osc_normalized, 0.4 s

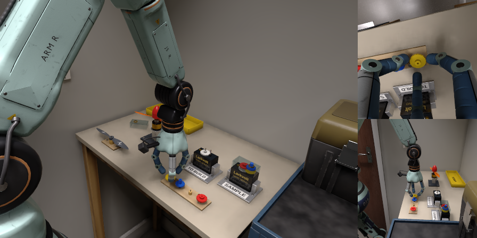R 381 -2 38, 1 0 -100, 68 73 0, 34, tips 0 -25 146, 22 13 146, -22 12 146. Base. Camera -65 -407 510, 68 59 -44, 67 -74 5

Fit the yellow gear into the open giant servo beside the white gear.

[0.002, 0.000, -0.073, 0.000, 0.000, 0.000, 0.52, 0.000, 0.000, 0.000, 0.000, 0.000, 0.000, 0.000, 0.000, 0.000, 0.000, 0.000, 0.000]
